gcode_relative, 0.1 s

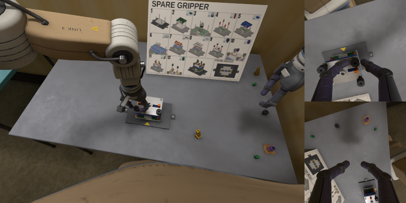R 303 -394 218, 0 0 -100, -85 52 0, 27, tips 0 -22 145, 0 22 146. L 358 34 111, 0 0 -100, 43 90 0, 27, tips 0 22 146, 0 -22 147. Base. Head -5 60. Camera 87 -8 623, 50 -4 -87, -8 -100 0

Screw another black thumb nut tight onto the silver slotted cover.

T1 G91 G1 X0.0 Y0.0 Z0.0 A0.0 B0.0 C0.0 S27.1
T2 G91 G1 X0.0 Y0.0 Z0.0 A0.1 B0.0 C12.0 S26.4
